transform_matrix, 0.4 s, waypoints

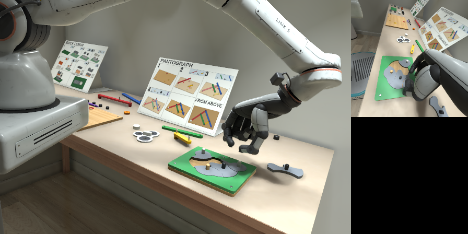R 252 -522 73, -22 21 -95, 77 63 -4, 12, tips 24 43 155, 25 90 157, 9 62 105, -14 57 94, -30 55 84. Base. Camera -452 -454 369, 94 15 -30, 19 -98 9
matrix: -0.593 0.773 -0.224 0.252 0.744 0.633 0.214 -0.522 0.307 -0.040 -0.951 0.073; gripper: 0.012; thumb: 0.024 0.043 0.155; index: 0.025 0.090 0.157; middle: 0.009 0.062 0.105; ring: -0.014 0.057 0.094; little: -0.030 0.055 0.084
base: 0.000 0.000 0.000

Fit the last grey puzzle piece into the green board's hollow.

matrix: -0.218 0.973 -0.070 0.264 0.920 0.229 0.318 -0.544 0.325 0.005 -0.946 0.077; index: 0.024 0.090 0.156; middle: 0.009 0.062 0.106; little: -0.030 0.055 0.083
